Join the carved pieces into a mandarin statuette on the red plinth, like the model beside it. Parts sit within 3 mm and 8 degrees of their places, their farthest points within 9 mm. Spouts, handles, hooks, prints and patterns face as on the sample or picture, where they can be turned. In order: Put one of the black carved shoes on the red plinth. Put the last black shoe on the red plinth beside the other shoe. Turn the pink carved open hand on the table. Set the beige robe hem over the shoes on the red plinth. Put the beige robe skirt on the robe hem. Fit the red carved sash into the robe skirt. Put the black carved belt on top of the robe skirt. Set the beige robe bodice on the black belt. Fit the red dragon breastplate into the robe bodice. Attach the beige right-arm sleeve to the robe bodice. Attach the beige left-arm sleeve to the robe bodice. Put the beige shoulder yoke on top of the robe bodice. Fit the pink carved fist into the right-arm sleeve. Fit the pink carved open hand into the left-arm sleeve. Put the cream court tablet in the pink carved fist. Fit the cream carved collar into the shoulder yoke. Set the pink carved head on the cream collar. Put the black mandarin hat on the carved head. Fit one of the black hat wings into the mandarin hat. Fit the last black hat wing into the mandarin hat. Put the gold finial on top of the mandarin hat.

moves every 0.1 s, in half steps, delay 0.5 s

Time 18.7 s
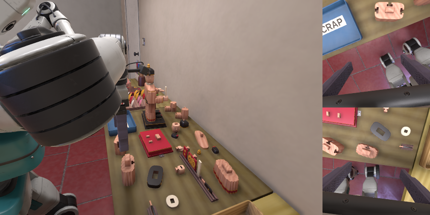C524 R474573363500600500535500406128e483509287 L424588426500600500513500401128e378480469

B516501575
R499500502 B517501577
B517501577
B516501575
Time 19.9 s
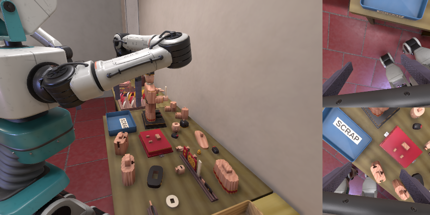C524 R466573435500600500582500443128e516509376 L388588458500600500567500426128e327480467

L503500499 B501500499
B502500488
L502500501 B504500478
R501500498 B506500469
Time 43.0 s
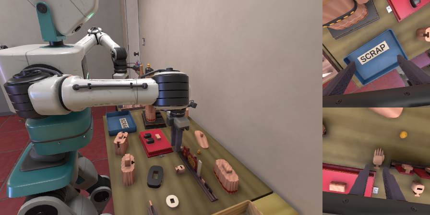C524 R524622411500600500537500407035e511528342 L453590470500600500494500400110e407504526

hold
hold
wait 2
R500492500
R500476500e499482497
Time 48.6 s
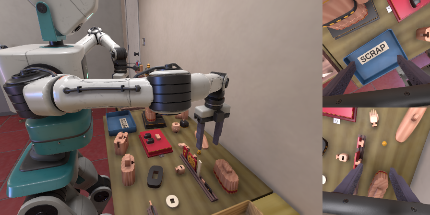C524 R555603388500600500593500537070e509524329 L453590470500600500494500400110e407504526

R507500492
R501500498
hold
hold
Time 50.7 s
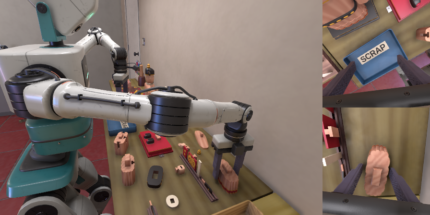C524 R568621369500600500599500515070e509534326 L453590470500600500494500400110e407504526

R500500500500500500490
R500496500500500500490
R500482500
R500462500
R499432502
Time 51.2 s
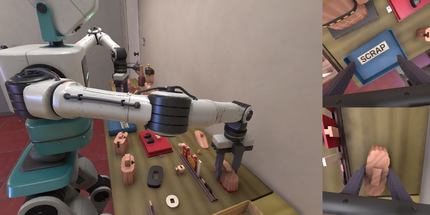C524 R568621369501600500599499515052e509534326 L453590470500600500494500400110e407504526

R496408502
R487396511500498500500
R473402524
R451426541499496502500e493456496
R433454556499494502500e496466502
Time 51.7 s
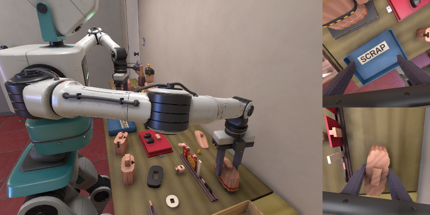C524 R568616369501600500599499515052e509532325 L453590470500600500494500400110e407504526

R424484565499492502500e499480506
R422506568499492502500
R421518570500494500500
R420522572502494501500
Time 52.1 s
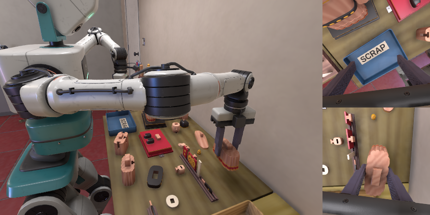C524 R563594373501600500599499516052e508522322 L453590470500600500494500400110e407504526

R420524572502492501500
R420524572501492503500
R421522570501492503500
R421522570502494501500e504500553
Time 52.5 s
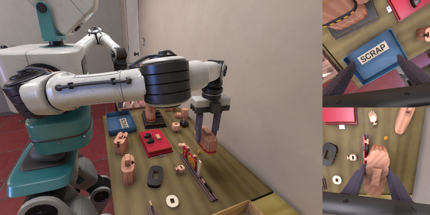C524 R547592387501600499598500522052e507517323 L453590470500600500494500400110e407503526

R421524570500494500500
R421522570500492500500
R424522569502492501500
R429522563502494501500
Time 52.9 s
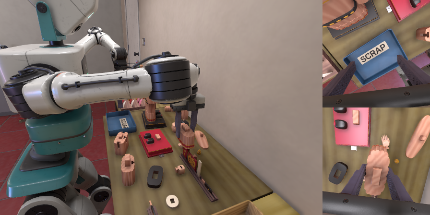C524 R529598403500600499596500527052e509518331 L453590470500600500494500400110e407503526

R449522545502496501500
R472520525
R490512510500498500500
hold
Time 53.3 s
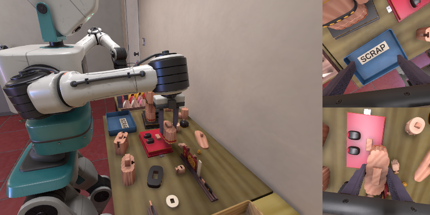C524 R512603418500600499595500532052e510519344 L453590470500600500494500400110e407504526

hold
hold
R500504500502500501500
R500510500
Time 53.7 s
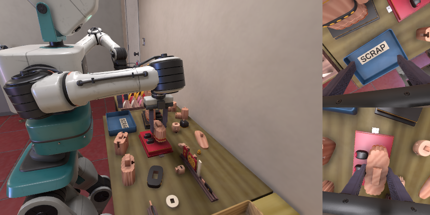C524 R503608427500600500594500535052e509522354 L453590470500600500494500400110e407504526

R500512500
R500510500
R500510500
R500512500
R498522499
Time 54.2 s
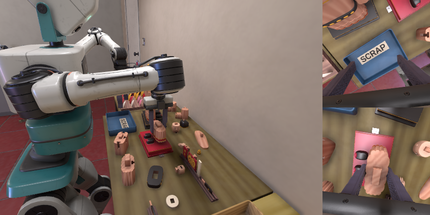C524 R503608427500600500594500535052e509522354 L453590470500600500494500400110e407504526

R498534499
R499536497
R499534497
R499518497
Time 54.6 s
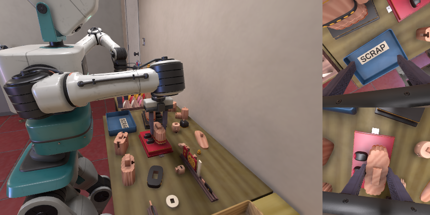C524 R503610427500600500594500535052e509523354 L453590470500600500494500400110e407504526

R499508497
R499506497
hold
hold
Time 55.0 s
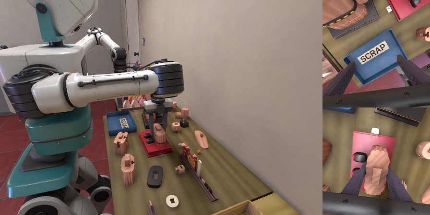C524 R503613427500600500594500535052e509525355 L453590470500600500494500400110e407504526

hold
R499514497
R499524497
R499532497
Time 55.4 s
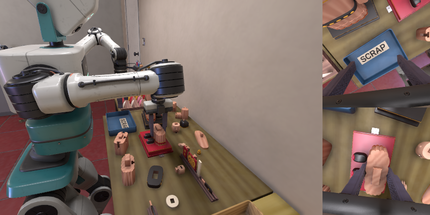C524 R503613427500600501594500535052e509525355 L453590470500600500494500400110e407504526

R499538497
R500524496
R500510496e500498500 L503502502
R499506497e500498500
Re500500500
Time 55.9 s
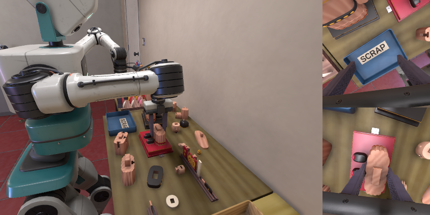C524 R503613427500600501594500535052e509525355 L453590469500600500494500400110e407504526

hold
hold
R499508497499502502515
hold
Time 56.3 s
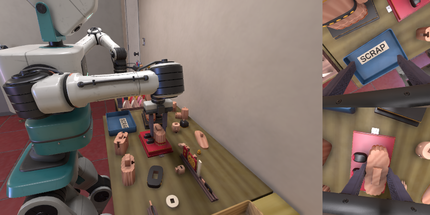C524 R503613427500600501594500535052e509525355 L453590470500600500494500400110e407504526

hold
hold
R500502500
R500500500500500500500
R500490500
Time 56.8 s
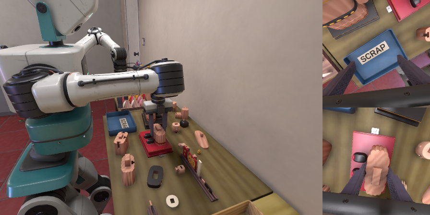C524 R503613427500600501594500535052e509524355 L453590470500600500494500400110e407504526

R500476500
R500458500
R500442500
R493438484498502499500
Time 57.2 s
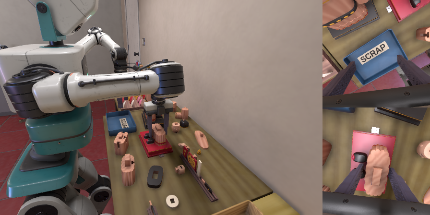C524 R503614427500600500594500534067e509525355 L453590470500600500494500400110e407504526

R480448459496504500500
R465468432492506498500
R454488414490508497500
R450500405488508498500e496476450
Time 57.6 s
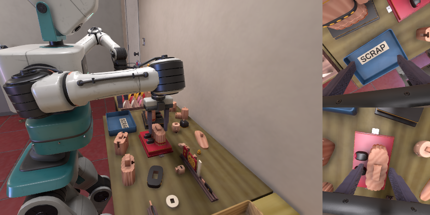C524 R503607427500600501594500534067e509522354 L453590470500600500494500400110e407504526

R451504401488510498500
R449506400488510498500
R448504401488510498500
R449504404487510499500
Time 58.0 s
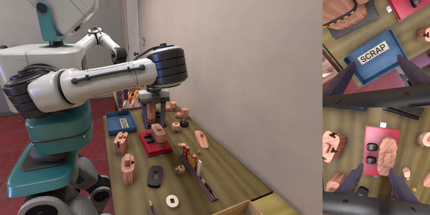C524 R497598416501600497595500531067e509515347 L453590470500600500494500400110e407504526

R450504405488510500500
R458502421491508500500
R472500445493506501500e492490477
R485502471e495494493
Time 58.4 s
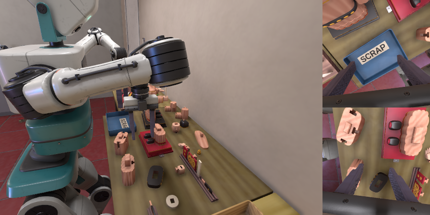C524 R486598395504599489597499524067e508511336 L453590470500600500494500400110e407504526

R493502489
R498500496498500499500
hold
hold
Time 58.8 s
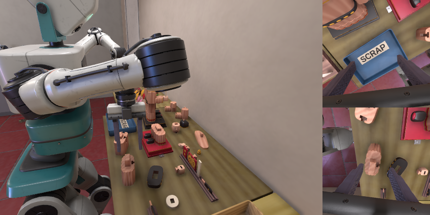C524 R476599377504598482598499518067e506510325 L453590470500600500494500400110e407504526

R501516503
R500532504
R500546504
R499554502502500501500
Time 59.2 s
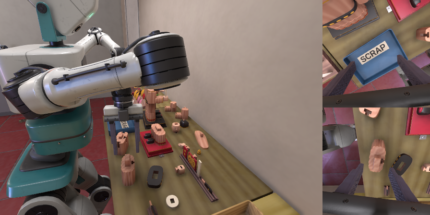C524 R475599374504598480598500517067e506509324 L453590470500600500494500400110e407504526

R500556500
R500554500
R500548500500500500500
R500536500
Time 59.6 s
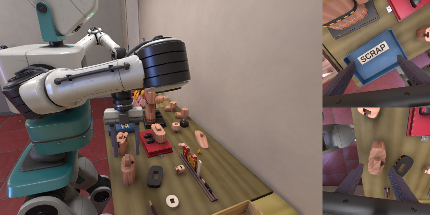C524 R475603375504598480598500517067e507511326 L453590470500600500494500400110e407504526

R500520500
hold
hold
hold
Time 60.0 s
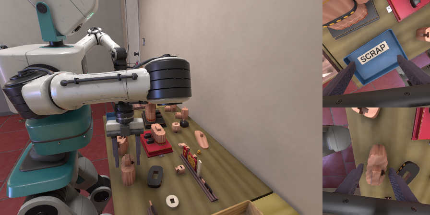C524 R475615374503598480598500517067e509519329 L453590470500600500494500400110e407504526

R500500500500500500460
R500500500500500500460
R500500500500500500460
hold
R500500500500500500460
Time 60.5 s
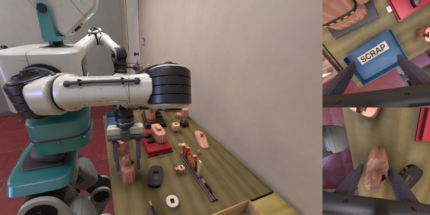C524 R475619375503598480599500517067e509522330 L453590470500600500494500400110e407504526

R500500500500500500490
R500492500500502500490
R501476503500504500490e498478496
R503464511500518500500
R505462524500544500500
R507466532500564500500
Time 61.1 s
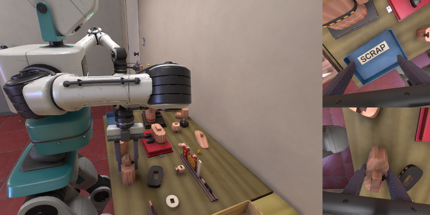C524 R475619375503598480599500517050e509522330 L453590470500600500494500400110e407504526

R507470536500570500500
R506472538500570500500e498486508
R506474538500572500500
R508474539500572500500
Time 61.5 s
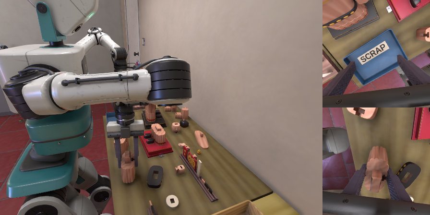C524 R475615376502598480599500511050e509519329 L453590470500600500494500400110e407504526

R509474537500572500500
R509472537500572500500
R508472539498572499500
R511474541498570499500e496480507
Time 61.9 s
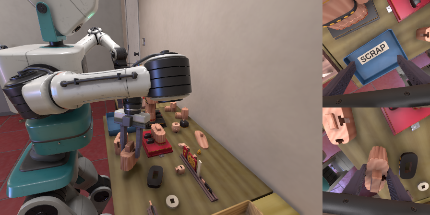C524 R476608383492598481592500461050e509517330 L453590470500600500494500400110e407504526

R513474542501570498500
R515474543501572498500
R518472545501572498500
R521472544500572500500
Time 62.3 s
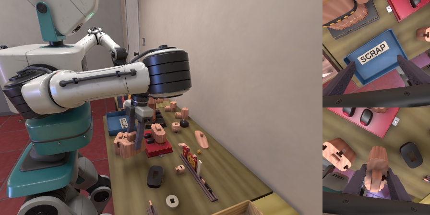C524 R478602391483598488558500419050e508515330 L453590470500600500494500400110e407504526

R524472546500572500500
R529474546500572500500
R533474547500572500500e492472514
R542474552501572498500e491470520
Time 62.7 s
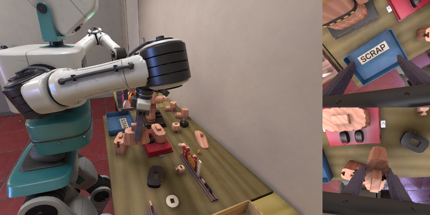C524 R481597400480598498507500400050e507511330 L453590470500600500494500400110e407504526

R553472556501570498500e492474526
R559486554500566500500e496482532
R556508548500560500500
R540526534501544498500
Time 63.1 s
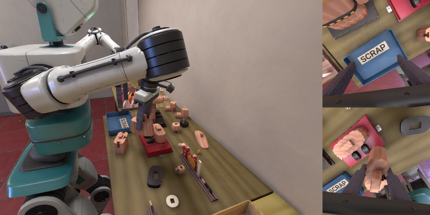C524 R486591411482598508454499411050e506507332 L453590470500600500494500400110e407504526

R521534516501522498500
R505528503
hold
hold
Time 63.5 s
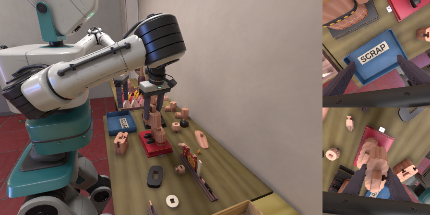C524 R497586422489598516416500446050e505501338 L453590470500600500494500400110e407504526

hold
R501506503502500501500
R500510504
R499512502
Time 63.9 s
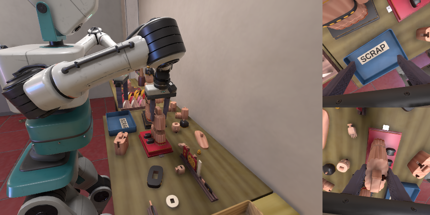C524 R503592427493598518406500465050e505503343 L453590470500600500494500400110e407504526

R500508500
R500510500
R500512500
R500518500
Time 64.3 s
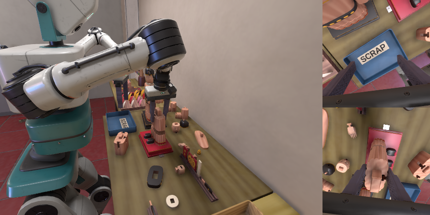C524 R503593427493598519406500465050e506503343 L453590470500600500494500400110e407504526

R500526500
R500532500
R500530500
R500512500
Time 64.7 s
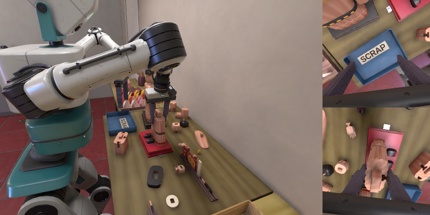C524 R503596427493598519406500465050e506505344 L453590470500600500494500400110e407504526

R498502499
R498500499
hold
hold
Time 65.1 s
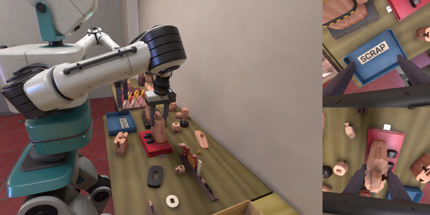C524 R503598427493598519406500465050e506506344 L453590469500600500494500400110e407504526

hold
R500500500500500500510
R500500500500500500508
hold
hold
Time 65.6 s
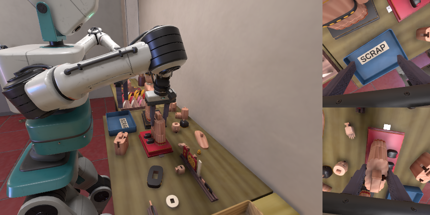C524 R503598427493598519406500465050e507506344 L453590470500600500494500400110e407504526

hold
R500500500
R500498500
R500486500
R500470500
R500452500
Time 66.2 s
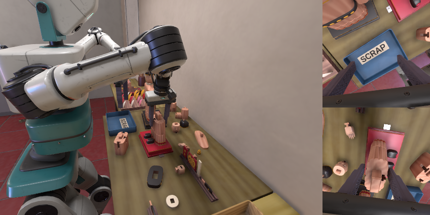C524 R503598427493598519406500465058e506506344 L453590470500600500494500400110e407504526

R500440500
R503434499
R505438496497494501500
R515460481496472500500
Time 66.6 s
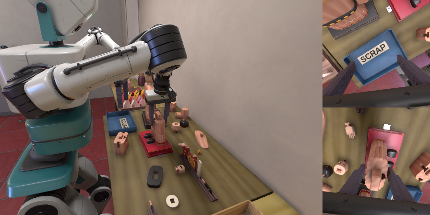C524 R503596427493598519406500465058e506505344 L453590470500600500494500400110e407504526

R529488466495452497500
R537518455493440496500
R541538452492436493500
R543546453493434492500
